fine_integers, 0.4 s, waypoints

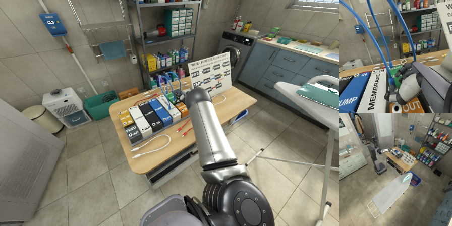R 632 -351 856, 38 77 -52, 90 -43 2, 14, tips 14 21 90, 14 58 92, 6 37 62, -8 34 56. Base. Head -28 48. Camera 121 -39 1375, 59 -32 -74, -47 -88 0
63215,-35074,85632,-19975,-12783,-11360,1402,1398,2076,9017,1449,5813,9166,565,3664,6227,-823,3387,5559,0,0,0,-4938,8364

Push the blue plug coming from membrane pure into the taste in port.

63365,-34582,85471,-19957,-12773,-11259,977,1398,2476,9017,1449,5413,9166,566,3665,6238,-825,3387,5569,4,-33,9,-4921,8360
